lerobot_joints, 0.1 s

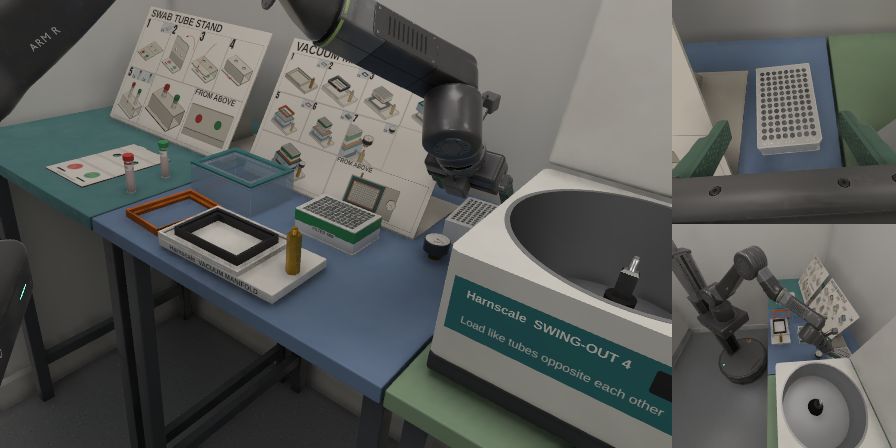R joints -4 63 50 48 36 112, 844 115 931, 56 48 -67, 65 -76 0, 101. Torso joints 489. Base. Camera 368 -595 1281, 29 84 -47, 96 -28 9
{"j1.pos": -4.4, "j2.pos": 62.8, "j3.pos": 49.6, "j4.pos": 48.3, "j5.pos": 35.9, "j6.pos": 111.7, "grip.pos": 92, "t1.pos": 489.1, "forward.pos": 0.0, "left.pos": 0.0, "turn_left.pos": 0.0}

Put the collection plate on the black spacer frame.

{"j1.pos": -4.0, "j2.pos": 65.1, "j3.pos": 47.7, "j4.pos": 49.7, "j5.pos": 36.5, "j6.pos": 109.2, "grip.pos": 92, "t1.pos": 489.2, "forward.pos": 0.1, "left.pos": 0.0, "turn_left.pos": 0.0}
